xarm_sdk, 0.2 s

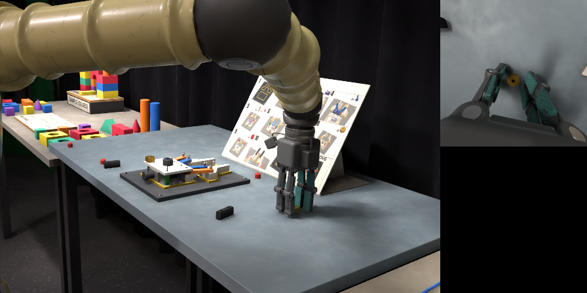R 671 -466 23, 0 0 -100, 99 -14 -1, 40. Base. Camera -122 -1125 408, 63 73 -25, 76 -65 2
arm.set_servo_cartesian([671.0, -466.2, 22.8, -179.7, -0.2, 81.9])
arm.set_gripper_position(305)
base.move(0.0, 0.0, 0.0)

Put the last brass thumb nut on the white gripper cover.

arm.set_servo_cartesian([670.7, -465.6, 22.3, -179.7, -0.2, 81.9])
arm.set_gripper_position(237)
